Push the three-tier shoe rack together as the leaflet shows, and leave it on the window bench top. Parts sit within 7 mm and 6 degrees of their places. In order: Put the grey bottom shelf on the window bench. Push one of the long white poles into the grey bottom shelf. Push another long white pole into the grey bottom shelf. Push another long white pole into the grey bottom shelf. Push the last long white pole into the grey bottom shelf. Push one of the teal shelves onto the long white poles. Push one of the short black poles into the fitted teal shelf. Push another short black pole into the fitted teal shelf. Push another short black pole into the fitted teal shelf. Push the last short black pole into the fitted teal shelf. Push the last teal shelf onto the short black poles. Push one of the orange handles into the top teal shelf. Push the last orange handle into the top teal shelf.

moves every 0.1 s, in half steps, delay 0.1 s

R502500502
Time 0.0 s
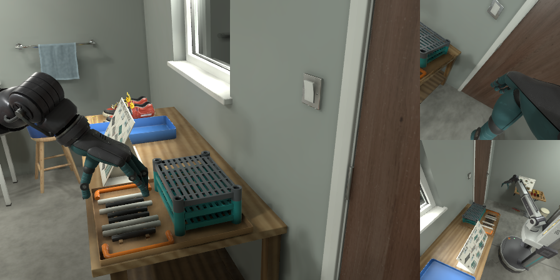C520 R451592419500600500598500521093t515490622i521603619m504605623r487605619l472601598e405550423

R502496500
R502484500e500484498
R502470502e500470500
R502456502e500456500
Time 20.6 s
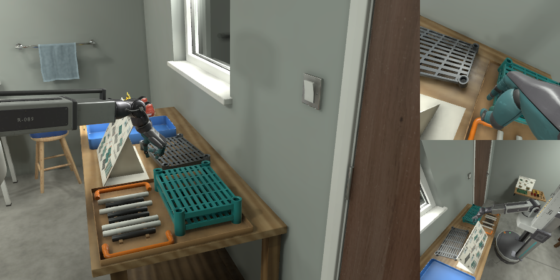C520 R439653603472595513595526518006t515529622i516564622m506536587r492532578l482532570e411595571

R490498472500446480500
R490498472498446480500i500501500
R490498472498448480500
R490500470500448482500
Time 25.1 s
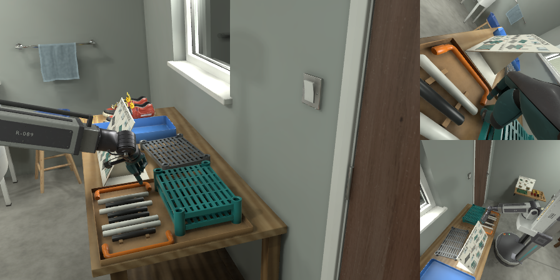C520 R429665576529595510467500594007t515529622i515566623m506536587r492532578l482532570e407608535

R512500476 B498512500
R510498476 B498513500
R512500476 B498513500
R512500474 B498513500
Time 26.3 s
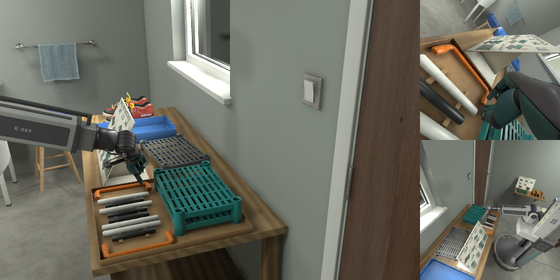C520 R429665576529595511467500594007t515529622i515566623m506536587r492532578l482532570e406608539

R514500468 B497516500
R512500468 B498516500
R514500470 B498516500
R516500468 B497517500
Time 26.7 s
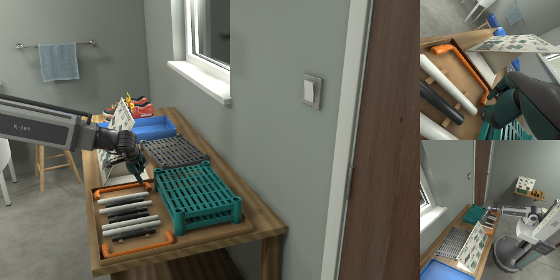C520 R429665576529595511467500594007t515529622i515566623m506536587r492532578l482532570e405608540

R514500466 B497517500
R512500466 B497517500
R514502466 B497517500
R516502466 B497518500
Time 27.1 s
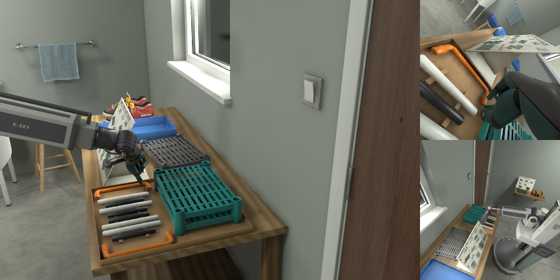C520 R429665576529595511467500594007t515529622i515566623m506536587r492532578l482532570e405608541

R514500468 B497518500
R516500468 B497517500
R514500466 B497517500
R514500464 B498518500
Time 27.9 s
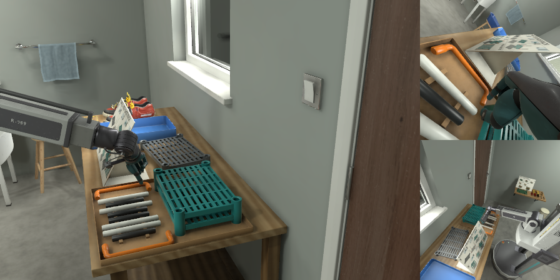C520 R429665576529595511467500594007t515529622i515566623m506536587r492532578l482532570e404608544

R516500466 B497518500
R514500468 B497518500
R514500468 B497517500
R514502468 B497517500
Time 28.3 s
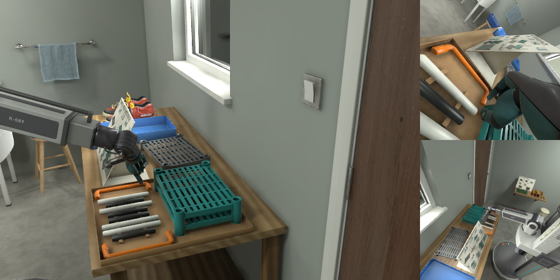C520 R429665576529595511467500594007t515529622i515566623m506536587r492532578l482532570e404608546

R516500466 B498517500
R514500468 B498517500
R514500468 B497517500
R514500468 B497516500
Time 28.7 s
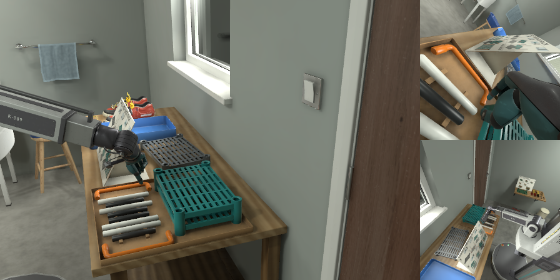C520 R429665576529595511467500594007t515529622i515566623m506536587r492532578l482532570e404609547

R514500470 B497516500
R514502468 B497516500
R512500472 B498516500
R512500470 B498515500
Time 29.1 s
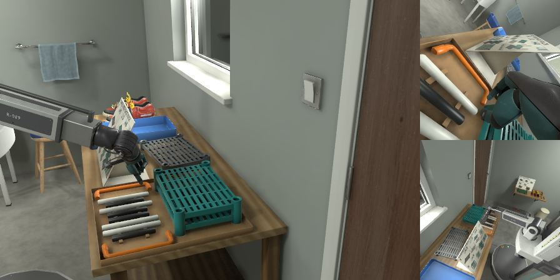C520 R429665576529595511467500594007t515529622i515566623m506536587r492532578l482532570e404609548

R514500472 B498515500
R514500472 B497515501
R512500472 B497515501
R510500474 B498514500
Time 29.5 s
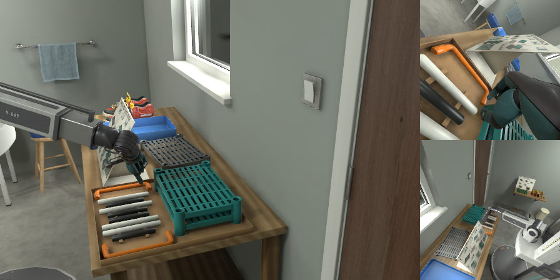C520 R429665576529595511467500594007t515529622i515566623m506536587r492532578l482532570e404609549

R512500474 B498513500
R514502474 B498513500
R510502476 B498513500
R510500478 B498513500
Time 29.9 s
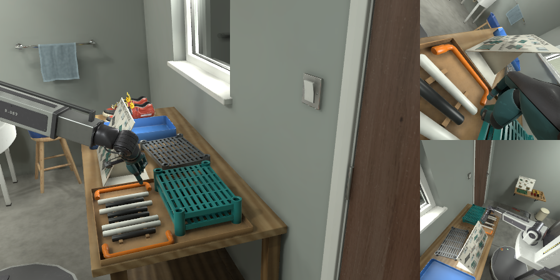C520 R429665576529595511466500594007t515529622i515566623m506536587r492532578l482532570e404609550

R510500478 B498512500
R510500476 B498512500
R510500478 B498511500
R510502480 B498511500
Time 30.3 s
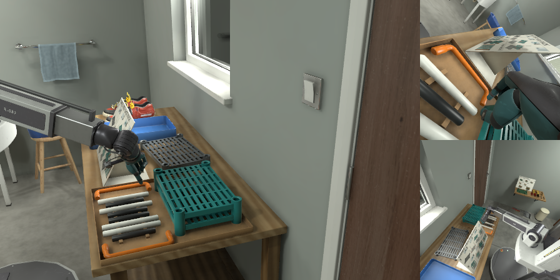C520 R429665576529595511466500594007t515529622i515566623m506536587r492532578l482532570e404609551

R508502482 B499510500
R508500482 B499510500
R510500482 B499509500
R508500484 B498509500
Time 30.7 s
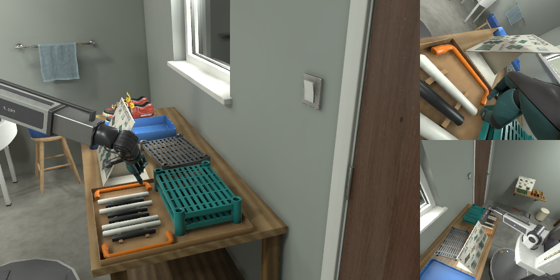C520 R429665576529595511466500594007t515529622i515566623m506536587r492532578l482532570e405609552

R508500484 B498508500
R506500486 B499508500
R506500486 B499507500
R508500488 B499507500
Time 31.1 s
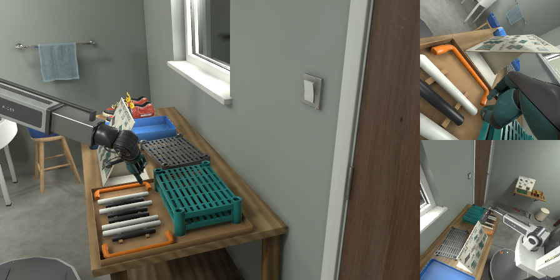C520 R429665576529595511466500594007t515529622i515566623m506536587r492532578l482532570e405609552

R506500488 B499506500
R504500490 B499505500
R504500490 B499505500
R506500492 B499505500
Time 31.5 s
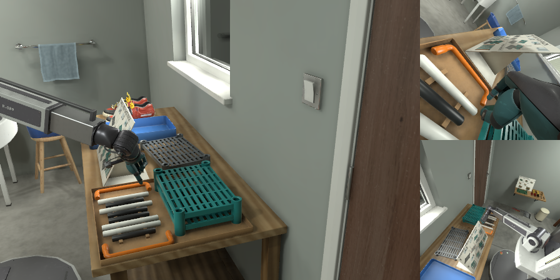C520 R429665576529595511466500594007t515529622i515566623m506536587r492532578l482532570e405609552

R506500494 B500504500
R504500494 B500503500
hold
R502500496 B499502500
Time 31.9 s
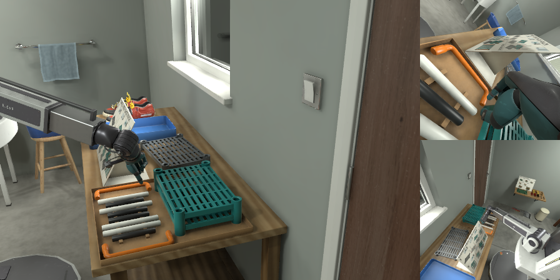C520 R429665577529595511466500594007t515529622i515566623m506536587r492532578l482532570e405609553

hold
R502500498
hold
hold
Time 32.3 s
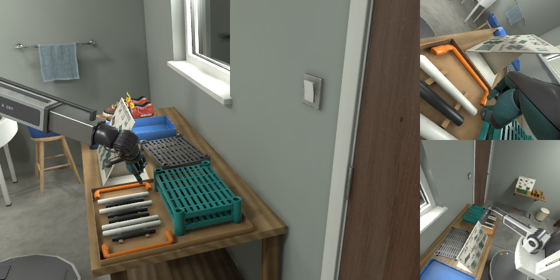C520 R429665577529595511466500594007t515529622i515566623m506536587r492532578l482532570e405609553

hold
R502510500
R504524500
R506536500
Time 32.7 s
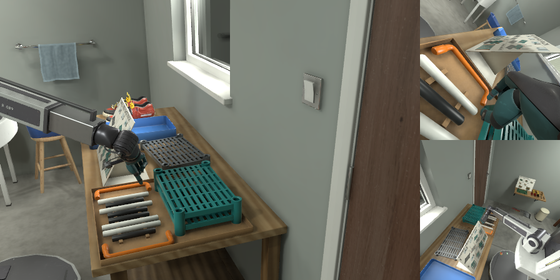C520 R429666576529595511466500594007t515529622i515566623m506536587r492532578l482532570e405610553

R506544500
R504538500
R502526500
R500514500
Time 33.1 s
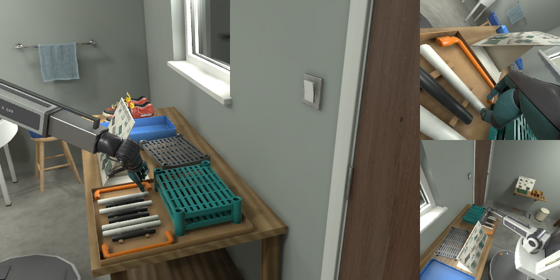C520 R430674576529595511466500594007t515529622i515566623m506536587r492532578l482532570e406617552

hold
hold
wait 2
R502502500
R502506502
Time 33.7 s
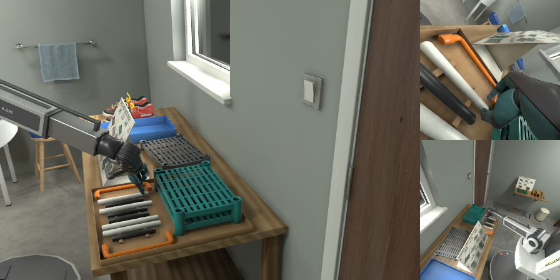C520 R430675576529595511466500594007t515529622i515566623m506536587r492532578l482532570e406618552

R502512502498500500500
R500518500
R500520500
R502518500
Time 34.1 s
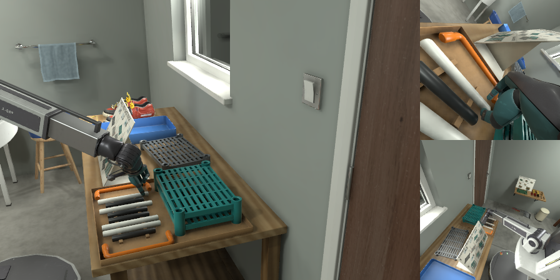C520 R430677576529595510466500594007t515529622i515566623m506536587r492532578l482532570e406620553

R502514500
R502510500
hold
hold
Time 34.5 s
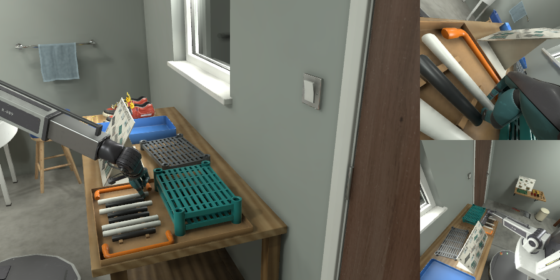C520 R430681576529595510466501594006t514530622i515566623m506536587r492532578l482532570e406623553

R500502500t501501500i500502500
Rt501504500i500499500
hold
Rt501504500i500499500
Rt501505500i500498500
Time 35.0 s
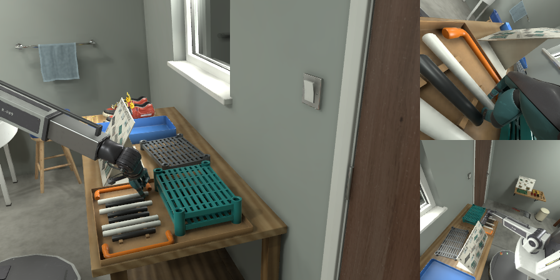C520 R430681576529595510466501594004t514532622i515566623m506536587r492532578l482532570e406623553

Ri500497500
Rt501502499i500501500
Rt501505498i500497500m501499497r500499497l501500498
R502502500m501498496r500499496l501499497
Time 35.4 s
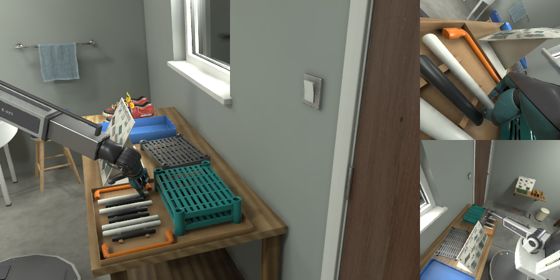C520 R430681576529595509467501594003t514533623i515565623m506536587r492532578l482532570e406623553

R502494500t502506498i501495499m501498496r500499496l501499496
R502482500m500498496r500499496l501499496
R500462502t501505499m500499496r500499496
R500442500r500499496
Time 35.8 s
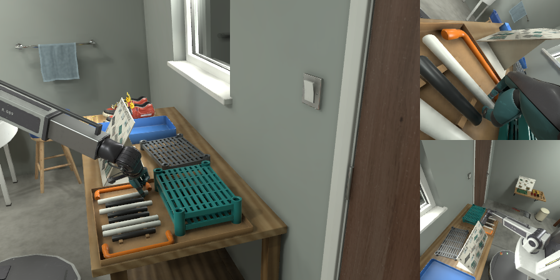C520 R430680576529595510466501594001t514534622i515565623m507534583r492531574l482531567e406621553

R502424500m500500497
R502414500
R502412500
R500412500
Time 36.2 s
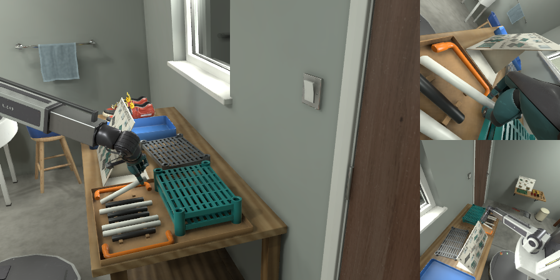C520 R430664576529595510466501594000t515534622i516565622m507534579r492530571l483531564e406608553

R500412500
R502412500
R502416500
R502418500
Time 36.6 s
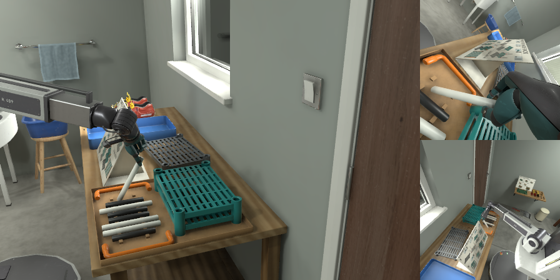C520 R430644576529595510467501594001t515534622i516565622m507534578r492530571l483531564e405592553

R502438500
R502458500
R502480500
hold
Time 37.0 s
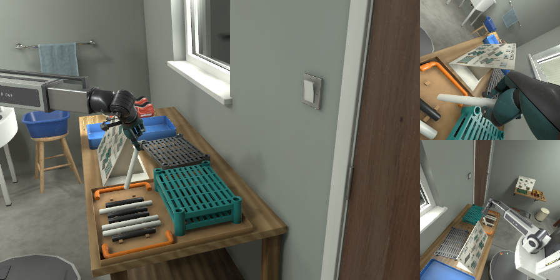C520 R430631576529595509467501594001t515534622i516565622m507534578r492530571l483531564e405580553

hold
hold
hold
hold
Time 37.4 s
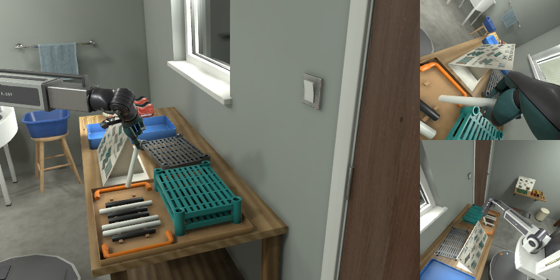C520 R430630576529595510467501594001t515534622i516565622m507534578r492530571l483531564e405580553

hold
R502500502
hold
hold
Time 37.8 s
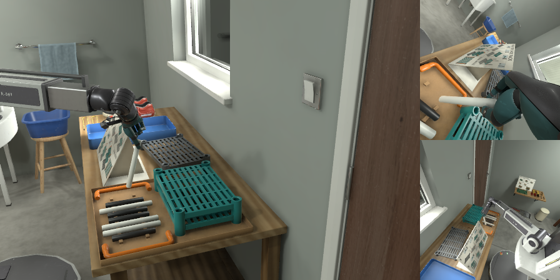C520 R430630576529595510467501594001t515534622i516565622m507534578r492530571l483531564e405580553

hold
R504498516502498496500t500507498i501493499m500500499r500500497l501500499
R510494536504494494500t500508498i501492499m500499497r500500496l501500498
R519490562508492490500m500499496r500499496l501500497
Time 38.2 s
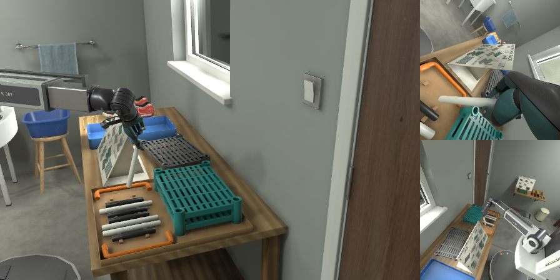C520 R430630578530595510466500594000t515534622i516565623m507534578r492530571l483531563e405580554

R527486584510490484500t500506498i500493499r500500496
R531482602512488482500i500495499m500500499l501500500
R535480608514486480500t501507498i501494499
R535480612514486480500t501508497
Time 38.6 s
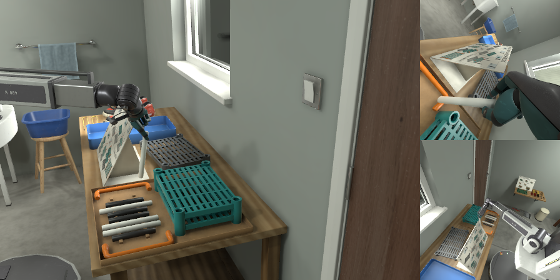C520 R436626595538591519459498591000t514534622i515564622m507533575r492529567l483531560e407579566

R533480610514486480500m500500499r499500498l501500500
R531482610512488480500t501508497i501493498r499500497
R529488612510490484500i500493499m500500498l501500499
R525494616508494488500
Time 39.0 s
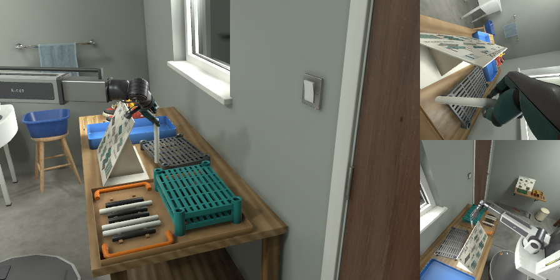C520 R443622619548582531450497586000t514534622i516565623m507533574r492529567l483531560e411579582

R522500618506496492500
R518502618506498494500
R516504620504500496500
R514504620502504498500
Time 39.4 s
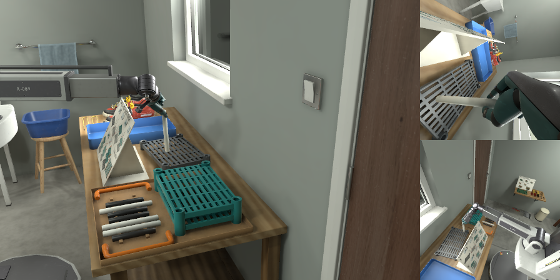C520 R448621645552577536446497584000t514534622i515564623m507533573r492529566l483531559e415580602

R514504620502506498500
R512504618502508500500
R512504620500510500500
R512502620500512500500
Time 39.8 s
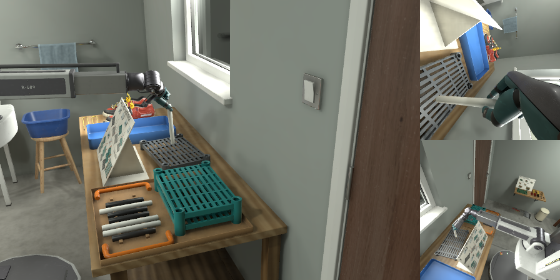C520 R451622671554577534450497586000t514534622i515564623m507533573r492529566l483531559e416581624

R512502622500512502500
R512502620500512502500
R512502618500512500500
R509502616500512500500
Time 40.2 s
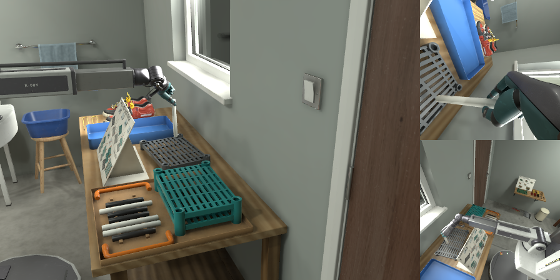C520 R453623697556578528458498591000t514534622i515564623m507533573r492529566l483531559e417581648

R509506610500510500500
R509516586500508500500
R507526562500506500500
R504526532
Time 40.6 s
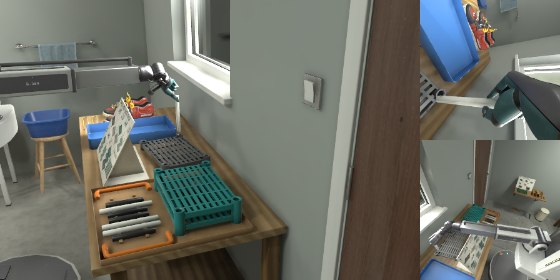C520 R455626719557579523464498593000t514534622i515564623m507533573r492529566l483531559e418583670

R502522510
Rt501506498i501494499
Rt501504499i501496499m500500502r499500500l501500502
R502500498m500500503r500500502l501500503
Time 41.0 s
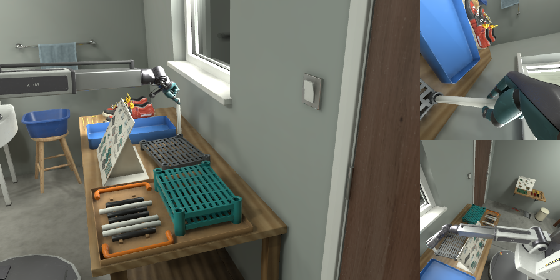C520 R455630724558578522466498594000t514534622i515564623m507533573r492529566l483531559e418587674

Rm500500504l501501504
Rt500505499r500501502
R500498498
hold
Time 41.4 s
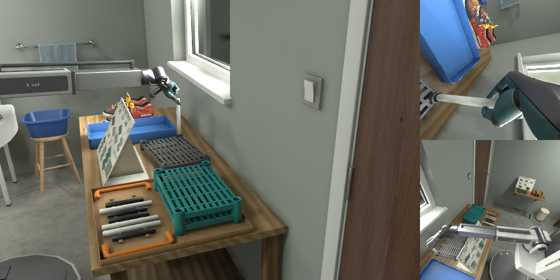C520 R455630724558578523465498594000t514533622i516565622m507533576r492529569l483531561e418587674

hold
hold
hold
R502498496
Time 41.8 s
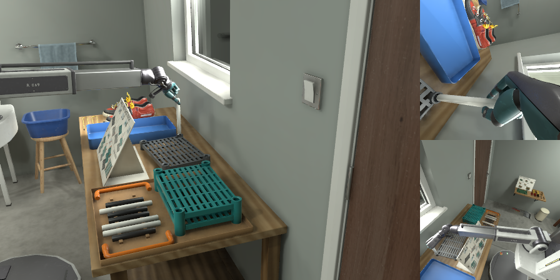C520 R455630724558578523465498594000t514534622i516565622m507533577r492530570l483531562e418587674

hold
hold
R500498498
hold
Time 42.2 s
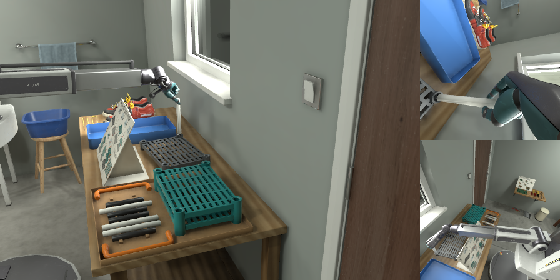C520 R455630724558578523465498594000t514534622i516565622m507533577r492530570l483531562e418587674

hold
R504500500
R506500502
R504504502
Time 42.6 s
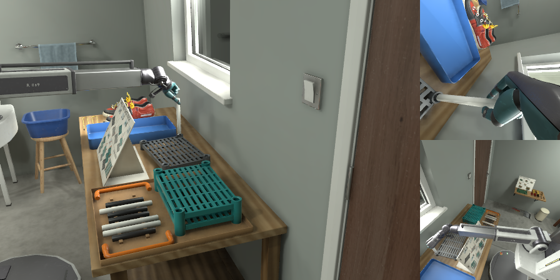C520 R455630724558578523465498594000t514534622i516565622m507533577r492530570l483531562e418587674

R502510500
R500516498
R500518498
R500512498
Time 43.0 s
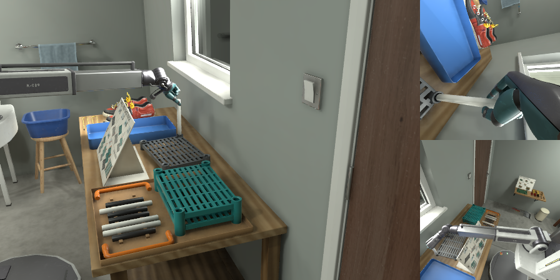C520 R456632724558578523465498594000t514534622i516565622m507533577r492530570l483531562e419589674

hold
hold
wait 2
R502504496
R500508494t501504499i500497500m500500501
